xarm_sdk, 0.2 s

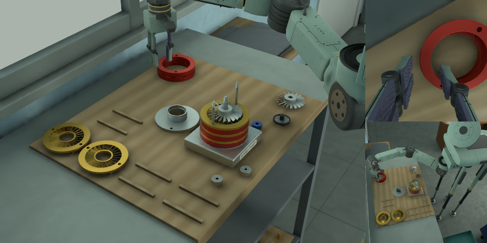R 851 -99 77, 0 0 -100, -47 -88 0, 36. Base. Camera 23 911 780, 48 -65 -59, -81 -59 -1
arm.set_servo_cartesian([850.6, -98.7, 77.3, 179.9, 0.1, -27.9])
arm.set_gripper_position(254)
base.move(0.0, 0.0, 0.0)

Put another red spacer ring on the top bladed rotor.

arm.set_servo_cartesian([855.5, -99.8, 62.3, 179.9, 0.1, -26.9])
